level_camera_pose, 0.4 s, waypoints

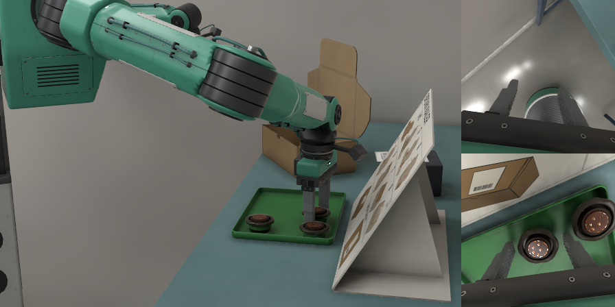R 165 568 1471, 0 100 1, -44 1 -90, 74. L -93 449 2127, 17 98 9, 47 0 -88, 60. Base. Camera 1475, -1 29 96, 100 2 0
R541642618500600501456501410074 L477612782517598509547500412060 B500500500

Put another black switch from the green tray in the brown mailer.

R541642618501600500456500410044
